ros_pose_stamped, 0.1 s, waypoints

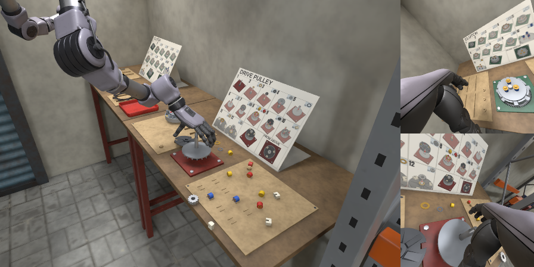R 176 -529 86, -3 2 -100, 18 -98 -2, 96, tips 14 -28 116, 28 120 115, 5 122 116, -18 121 112, -43 116 92. L 592 425 260, 0 0 -100, -100 0 0, 96, tips 15 12 123, 26 -105 124, 5 -106 125, -16 -106 122, -40 -102 103. Base. Camera -552 -935 594, 77 40 -50, 46 -89 0
right_pose: {position: {x: 0.1755, y: -0.5288, z: 0.0861}, orientation: {x: -0.996, y: -0.088, z: 0.014, w: 0.010}}
right_gripper: {position: 0.0960}
right_thumb: {thumb_x: 0.0145, thumb_y: -0.0276, thumb_z: 0.1161}
right_index: {index_x: 0.0276, index_y: 0.1203, index_z: 0.1150}
right_middle: {middle_x: 0.0050, middle_y: 0.1217, middle_z: 0.1155}
right_ring: {ring_x: -0.0177, ring_y: 0.1211, ring_z: 0.1122}
right_little: {little_x: -0.0429, little_y: 0.1162, little_z: 0.0923}
left_pose: {position: {x: 0.5925, y: 0.4247, z: 0.2602}, orientation: {x: 0.707, y: -0.707, z: 0.000, w: 0.000}}
left_gripper: {position: 0.0960}
left_thumb: {thumb_x: 0.0150, thumb_y: 0.0120, thumb_z: 0.1231}
left_index: {index_x: 0.0259, index_y: -0.1054, index_z: 0.1244}
left_middle: {middle_x: 0.0050, middle_y: -0.1062, middle_z: 0.1253}
left_ring: {ring_x: -0.0161, ring_y: -0.1063, ring_z: 0.1217}
left_little: {little_x: -0.0397, little_y: -0.1020, little_z: 0.1032}
base: {forward: 0.0000, left: 0.0000, turn_left: 0.000}

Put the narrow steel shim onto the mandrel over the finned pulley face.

right_pose: {position: {x: 0.1755, y: -0.5276, z: 0.1106}, orientation: {x: -0.996, y: -0.088, z: 0.014, w: 0.009}}
right_thumb: {thumb_x: 0.0146, thumb_y: -0.0279, thumb_z: 0.1160}
right_index: {index_x: 0.0278, index_y: 0.1200, index_z: 0.1153}
right_middle: {middle_x: 0.0050, middle_y: 0.1221, middle_z: 0.1154}
right_ring: {ring_x: -0.0180, ring_y: 0.1211, ring_z: 0.1121}
right_little: {little_x: -0.0426, little_y: 0.1162, little_z: 0.0924}
left_pose: {position: {x: 0.5925, y: 0.4246, z: 0.2600}, orientation: {x: 0.707, y: -0.707, z: 0.000, w: 0.000}}
base: {forward: 0.0001, left: -0.0001, turn_left: 0.000}
